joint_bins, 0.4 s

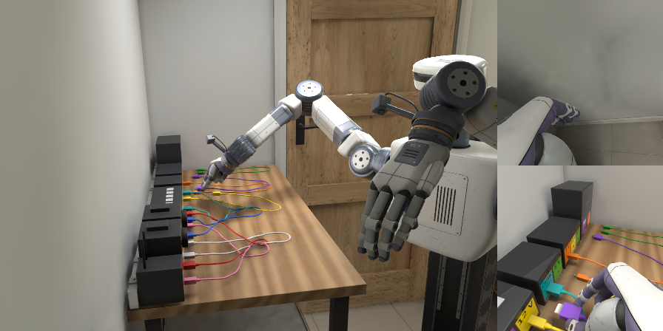R joints 22 122 -43 114 -121 70 -24, 361 -691 67, 48 -30 -82, -52 -85 1, 7, tips 16 31 124, 16 60 126, 6 45 62, -10 42 56, -22 42 51. L joints 111 35 -72 85 76 -98 47, 601 170 277, 0 0 -100, -100 0 0, 96, tips 15 12 123, 21 -106 124, 4 -106 125, -13 -107 122, -28 -104 102. Torso joints 541. Base. Camera 1104 463 551, -61 -74 -29, -77 64 -2

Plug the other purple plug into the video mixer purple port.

96 95 177 124 117 166 140 0 128 122 131 127 134 132 128 128 128 128 129 128 128 128 128 128 128 128 128 128 128 128 255 128 128 128 128 128 128 128 128 128 128 128 128 128 128 128 128 128 128 128
